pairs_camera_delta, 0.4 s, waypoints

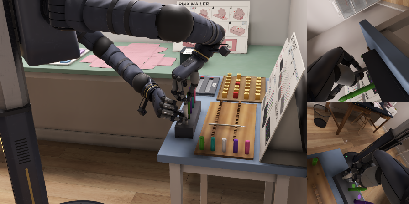R 106 -10 1236, 4 92 39, -93 18 -31, 0, tips 14 39 124, 24 54 126, 6 55 124, -10 40 59, -21 40 54. L 103 49 1263, 92 32 -20, 33 -39 86, 0, tips 16 -38 124, 16 -57 125, 6 -45 63, -10 -42 56, -22 -41 51. Base. Camera 615, -5 -92 -39

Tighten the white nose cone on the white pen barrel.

R: position x=-2 y=+0 z=+0 rotation rx=+2.4 ry=+44.0 rz=+18.9 grip=+1 thumb thumb_x=+2 thumb_y=+10 thumb_z=-3 index index_x=-2 index_y=-6 index_z=-2 middle middle_x=+0 middle_y=-4 middle_z=-2 ring ring_x=+0 ring_y=+1 ring_z=-3 little little_x=+0 little_y=+0 little_z=-2 | L: position x=+0 y=+0 z=+0 rotation rx=-0.1 ry=+0.0 rz=+0.0 thumb thumb_x=+5 thumb_y=-20 thumb_z=-8 index index_x=+3 index_y=+19 index_z=-9 middle middle_x=+0 middle_y=+0 middle_z=+0 ring ring_x=+0 ring_y=+0 ring_z=+0 little little_x=+0 little_y=+0 little_z=+0 | base forward=+0 left=+0 turn_left=+0.0
